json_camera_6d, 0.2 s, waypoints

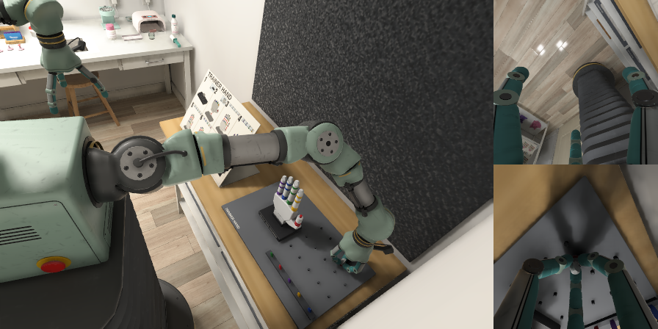R 309 311 854, -10 69 72, -60 53 -60, 10, tips 0 -13 145, 11 6 145, -11 7 145. L -517 -209 803, -11 69 71, 96 -12 26, 142, tips 0 82 147, 71 -41 147, -71 -41 147. Base. Camera 820, 11 -69 -71
{"right": {"position": [0.309, 0.311, 0.854], "rotation": [0.791, 0.492, -0.365, -0.604, 0.529, -0.596], "gripper": 0.010, "thumb": [0.000, -0.013, 0.145], "index": [0.011, 0.006, 0.145], "middle": [-0.011, 0.007, 0.145]}, "left": {"position": [-0.517, -0.209, 0.803], "rotation": [-0.266, -0.711, 0.651, 0.958, -0.120, 0.260], "gripper": 0.142, "thumb": [0.000, 0.082, 0.147], "index": [0.071, -0.041, 0.147], "middle": [-0.071, -0.041, 0.147]}, "base": [0.000, 0.000, 0.000]}

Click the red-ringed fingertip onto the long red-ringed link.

{"right": {"position": [0.311, 0.297, 0.839], "rotation": [0.789, 0.494, -0.365, -0.606, 0.528, -0.595], "gripper": 0.029, "thumb": [0.000, 0.015, 0.125], "index": [-0.024, -0.014, 0.112], "middle": [0.023, -0.014, 0.113]}, "left": {"position": [-0.517, -0.209, 0.803], "rotation": [-0.265, -0.712, 0.650, 0.958, -0.121, 0.258], "gripper": 0.142, "thumb": [0.000, 0.082, 0.147], "index": [0.071, -0.041, 0.147], "middle": [-0.071, -0.041, 0.147]}, "base": [0.000, 0.000, 0.001]}
